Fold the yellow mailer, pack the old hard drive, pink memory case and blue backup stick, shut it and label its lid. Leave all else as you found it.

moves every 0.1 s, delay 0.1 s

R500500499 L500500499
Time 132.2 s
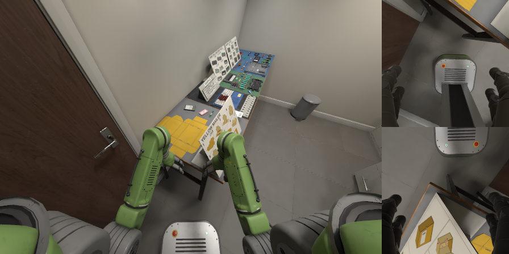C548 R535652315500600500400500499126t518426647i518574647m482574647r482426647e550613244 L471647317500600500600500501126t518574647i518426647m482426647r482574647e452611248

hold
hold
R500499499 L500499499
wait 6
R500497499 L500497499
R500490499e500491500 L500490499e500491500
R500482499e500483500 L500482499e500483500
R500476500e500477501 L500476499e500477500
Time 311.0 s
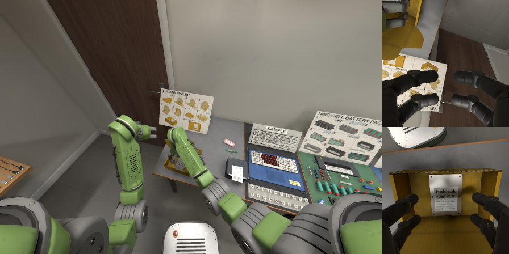C548 R484676345499600501405499533079t519452647i518548647m482547647r482452647e526628281 L442628356495582557400500492019t519517630i518482630m482483630r482517630e450631266

R531466478499487499500t500511500i500488500m500488500r500511500
R542475479499483499500i500489500m500495500r500512500
R548481483499482499500t500504500i500495500m500495500r500505500
R552489490499482499500t499500500i500499500m500499500
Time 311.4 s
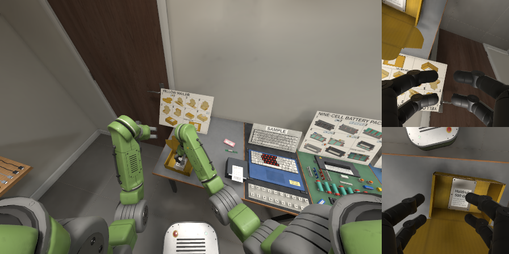C548 R497665338499600501401499514058t519463647i518537647m482539647r482462647e532628275 L442628356495582557400500492019t519518630i518482630m482483630r482517630e450631267

R554495497499481499500t500506499i500491499m500489499r500509499
R554499503499481499500t500502500i500498500m500498500r500503500
R554500508500482499500t500506499i500491499m500492499r500509499
R554500510500482499500t500499500i500503500m500503500r500498500
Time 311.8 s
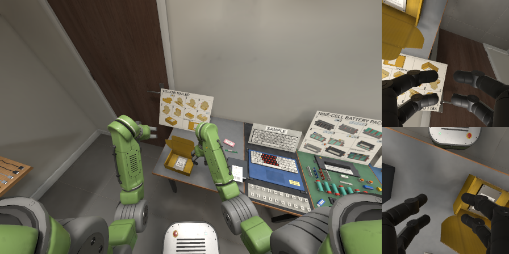C548 R519663337499600500401499487050t518466646i518532646m482533646r482467646e541626268 L442628356495582557400500492019t519518630i518482630m482483630r482517630e449631267

R554500510500482499500
R554500510500482499500
R554499511500482499500
R552499516500482499500
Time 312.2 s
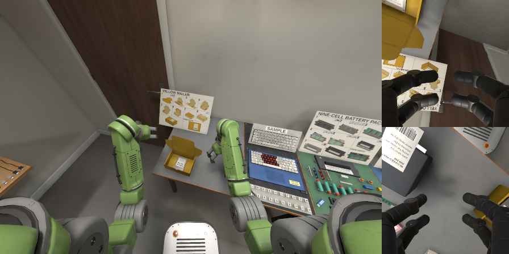C548 R542663342499600500408499461053t518465646i518534646m482535646r482466646e547623268 L442628356495582557400500492019t519518630i518482630m482483630r482517630e449631267

R549501522501482499500
R545505528501482499500
R540510534501481499500
R534516538501481499500e513482534 Le500501501
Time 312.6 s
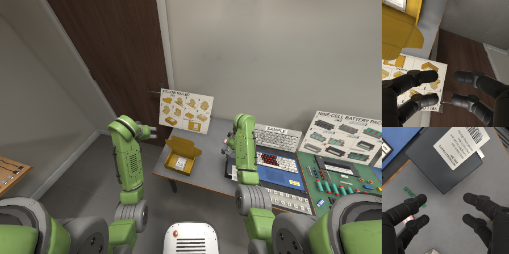C548 R562665353499600499421499438053t518465646i518535646m482535646r482466646e553620277 L442628356495582557400500492019t519517630i518482630m482483630r482517630e449631267

R528520540501482499500e513483536
R525521541502483499500 Le500499500
R523520539502484500500
R514511525503490500500
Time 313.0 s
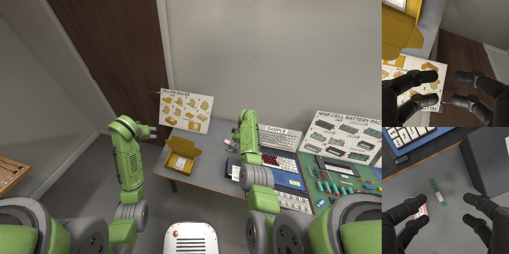C548 R574674370499600498440498420053t518465646i518535646m482535646r482466646e559614293 L442628356495582557400500492019t519518630i518482630m482483630r482517630e449632267

hold
R500499499502499499500
hold
hold
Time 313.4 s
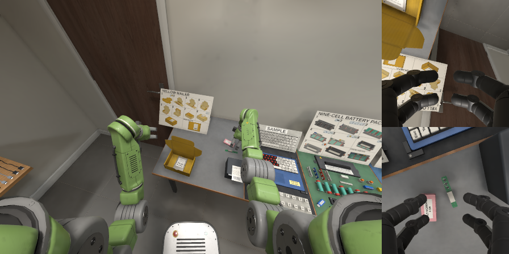C548 R577676374499600500446499416053t518465646i518535646m482535646r482466646e561612298 L442628355495582557400500492019t519518630i518482630m482483630r482517630e449631266

hold
hold
R499500500
hold
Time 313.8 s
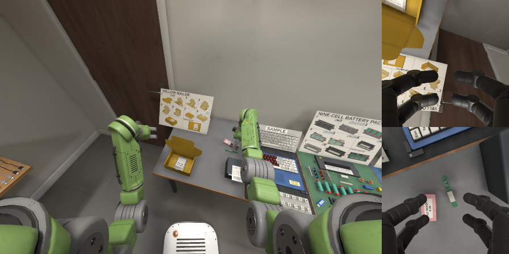C548 R577676374500600500446500416053t518465646i518535646m482535646r482466646e561612298 L442628356495582557400500492019t519518630i518482630m482483630r482517630e449631266

hold
hold
B503502500
B513506499
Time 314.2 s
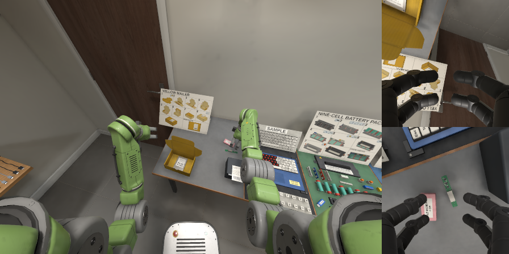C548 R577676374500600500446500416053t518465646i518535646m482535646r482466646e561612298 L442628356495582557400500492019t519517630i518482630m482483630r482517630e449631266

B525512499
B533516499
B534517499
R497501503 B529514499
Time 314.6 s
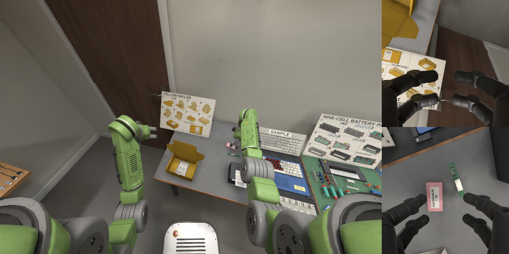C548 R576676375499600500446500416053t518465646i518535646m482535646r482466646e561612298 L442627356495582557400499492019t519518630i518482630m482483630r482517630e449632266

B518508499
hold
hold
hold
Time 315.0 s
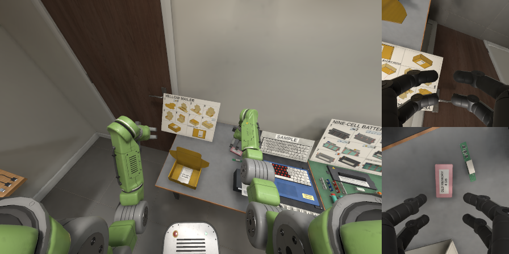C549 R577676372500600500446500416053t518465646i518535646m482535646r482466646e562612295 L443628354495582556400500492019t519518630i518482630m482483630r482517630e451631263

hold
hold
hold
hold
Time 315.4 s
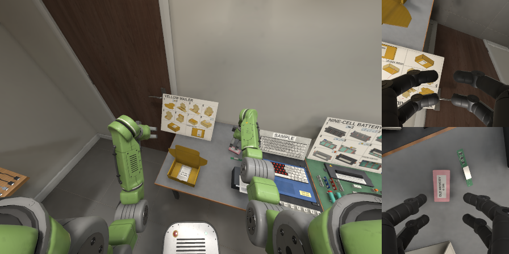C548 R576676375499600500446500416053t518465646i518535646m482535646r482466646e560612299 L442628356495582557400499492019t519518630i518482630m482483630r482517630e449631267

hold
hold
hold
R506515496500501500500
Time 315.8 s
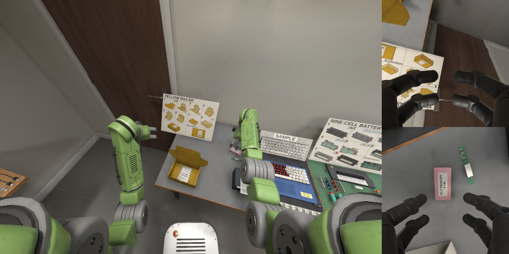C548 R576676374500600500446500416053t518465646i518535646m482535646r482466646e561612298 L442628355495582557400500492019t519518630i518482630m482483630r482517630e449631266

R511533497500502500500
R509540499
R503538500
R500529499
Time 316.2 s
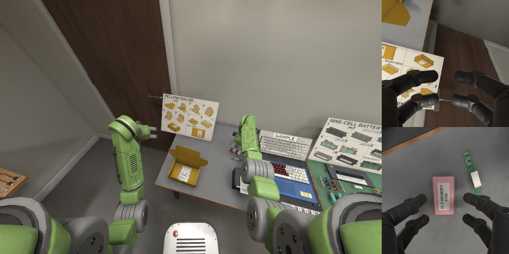C548 R580689373499600500444499417053t518465646i518535646m482535646r482466646e562615299 L442628356495582557400500492019t519518630i518482630m482483630r482517630e449631266

R500519498
R500508498
R500502498
hold
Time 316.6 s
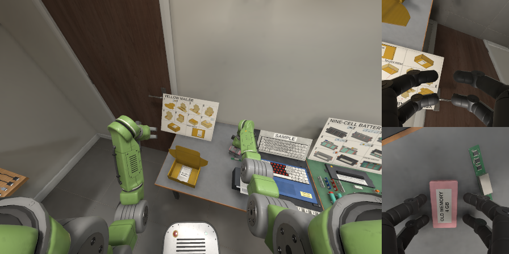C548 R580696373499600500444500417053t518465646i518535646m482535646r482465646e563617300 L442628355495582557400500492019t519517630i518482630m482483630r482517630e449631266

hold
Rt500502500i500498500m500498500r500502500
Rt500508500i500492500m500492500r500508500
Rt500511500i500488500m500488500r500512500
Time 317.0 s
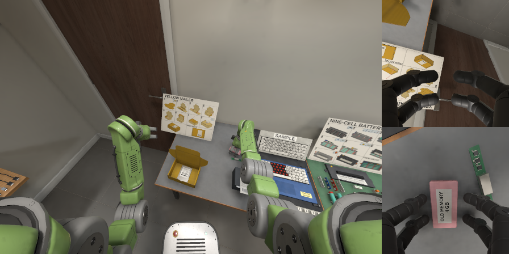C548 R580696373500600500444500417049t518468646i518533646m482533646r482467646e563617300 L442628356495582557400500492019t519518630i518482630m482483630r482517630e449631266

Rt500511500i500488500m500489500r500512500
Rt500501500i500497500m500498500r500503500
Rt500506498i500489497m500490497r500510497
Rt500513495i500480493m500480493r500520493
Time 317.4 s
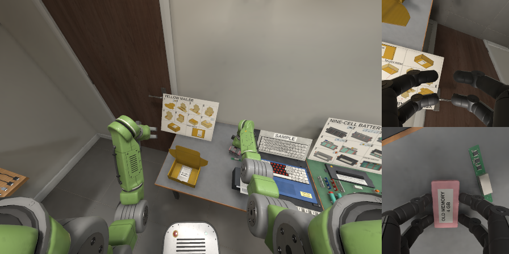C548 R580696373500600500444500417037t518474647i518527647m482527647r482474647e563617300 L442628356495582557400500492019t519517630i518482630m482483630r482517630e449631266

Rt500517494i500476491m500476491r500524491
R499498498t500516495i500477492m500477492
R499488498
R500476499
R500461499t500515495
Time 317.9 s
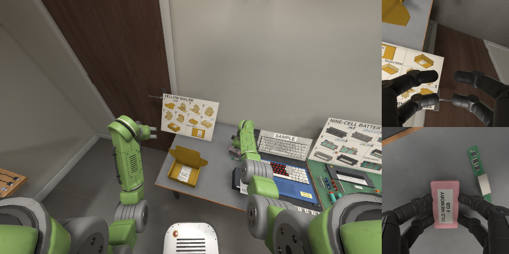C548 R580695373500600500444500417034t518475646i518526646m482525646r482475646e562617299 L442628355495582557400500492019t519518630i518482630m482483630r482517630e449631266

R499450498500501500500
R498446495501502500500
R495447491503504500500
R490449484505507501500
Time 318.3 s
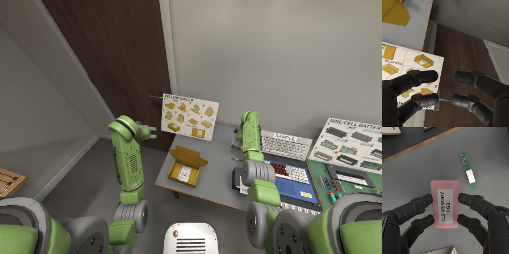C548 R579673372500600503442502418034t518475646i518526646m482525646r482475646e561614294 L442628355495582557400500492019t519517630i518482630m482483630r482517630e449631266

R487451478507510501500
R486452475509512501500
R485452475509512501500
R484452475508512501500
